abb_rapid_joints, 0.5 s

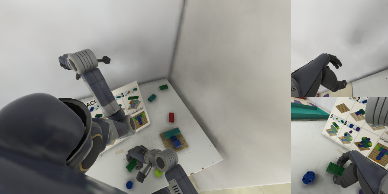R joints -3 3 -58 92 31 -63 -16, 175 164 22, -32 7 -94, 22 98 0, 38, tips 15 21 124, 24 74 125, 6 74 125, -10 40 66, -22 39 59. L joints 18 37 31 120 -42 -86 -15, 303 581 342, -13 46 -88, -39 -84 -38, 46, tips 15 -16 124, 24 -77 125, 7 -77 125, -10 -40 66, -21 -39 59. Torso joints 653. Base. Head 33 50. Camera 97 43 710, 54 35 -77, 54 -84 0
T_ROB_R: MoveAbsJ [-2.8,2.9,-58.0,92.2,30.9,-63.0,-16.2], vmax, fine, tool0;
T_ROB_R: g_MoveTo 37.5;
T_ROB_R: Set_thumb [15.4,21.2,124.4];
T_ROB_R: Set_index [23.8,73.6,124.9];
T_ROB_R: Set_middle [6.3,73.7,124.9];
T_ROB_R: Set_ring [-9.8,40.3,66.4];
T_ROB_R: Set_little [-21.7,38.8,59.3];
T_ROB_L: MoveAbsJ [17.9,36.8,30.5,120.0,-41.8,-86.3,-14.9], vmax, fine, tool0;
T_ROB_L: g_MoveTo 45.6;
T_ROB_L: Set_thumb [14.9,-16.4,124.5];
T_ROB_L: Set_index [24.0,-77.1,124.9];
T_ROB_L: Set_middle [6.8,-76.9,125.0];
T_ROB_L: Set_ring [-9.9,-40.1,65.8];
T_ROB_L: Set_little [-21.2,-39.2,59.3];
Set_torso [653.4];
Set_base [0.0,0.0,0.0];
Set_head [32.7,50.1];

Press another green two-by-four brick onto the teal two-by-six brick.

T_ROB_R: MoveAbsJ [-2.9,2.8,-57.9,91.5,31.0,-62.3,-16.7], vmax, fine, tool0;
T_ROB_R: g_MoveTo 28.3;
T_ROB_R: Set_thumb [15.5,23.6,124.4];
T_ROB_R: Set_index [23.7,68.4,124.9];
T_ROB_R: Set_middle [6.3,70.8,124.9];
T_ROB_R: Set_ring [-9.8,40.4,66.7];
T_ROB_R: Set_little [-21.5,38.6,59.3];
T_ROB_L: g_MoveTo 45.8;
T_ROB_L: Set_thumb [15.0,-16.6,124.5];
T_ROB_L: Set_index [23.9,-76.8,124.8];
T_ROB_L: Set_middle [6.8,-76.5,125.0];
T_ROB_L: Set_little [-20.9,-39.3,59.3];
Set_base [0.0,-0.1,0.0];
